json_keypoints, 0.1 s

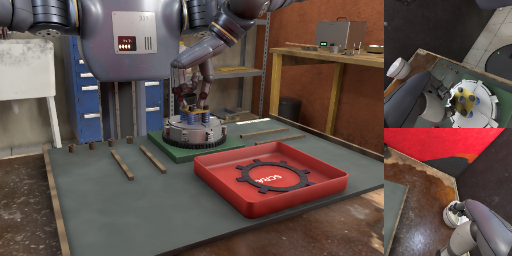R 462 -345 297, 0 0 -100, 92 -39 0, 96, tips 15 -12 123, 21 106 124, 4 106 125, -13 107 122, -28 104 102. L 467 25 111, 1 1 -100, 39 92 2, 7, tips 15 -31 125, 15 -62 126, 6 -43 74, -10 -41 65, -22 -40 58. Camera 1061 -232 268, -87 38 -31, 40 92 2
{"right": {"points": [461.5, -345.4, 416.8, 408.0, -323.0, 296.8, 515.1, -367.7, 296.9], "thumb": [15.0, -12.0, 123.1], "index": [21.1, 105.6, 124.2], "middle": [4.0, 106.3, 125.3], "ring": [-12.5, 106.7, 121.6], "little": [-28.1, 104.4, 102.2]}, "left": {"points": [466.5, 23.7, 231.4, 472.6, 37.7, 111.6, 462.3, 13.0, 111.2], "thumb": [14.7, -31.0, 124.9], "index": [15.4, -62.3, 125.6], "middle": [6.5, -43.2, 74.0], "ring": [-10.2, -40.9, 65.1], "little": [-21.9, -39.6, 58.4]}}

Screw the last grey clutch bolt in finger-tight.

{"right": {"points": [461.0, -345.8, 416.9, 407.6, -323.4, 296.8, 514.7, -368.0, 296.9]}, "left": {"points": [467.3, 24.4, 232.1, 466.5, 38.2, 112.2, 468.0, 11.7, 112.1], "thumb": [14.9, -31.0, 124.8], "index": [15.3, -62.0, 125.5], "middle": [6.1, -43.2, 74.2], "ring": [-10.2, -40.0, 65.7], "little": [-21.4, -39.6, 59.5]}}
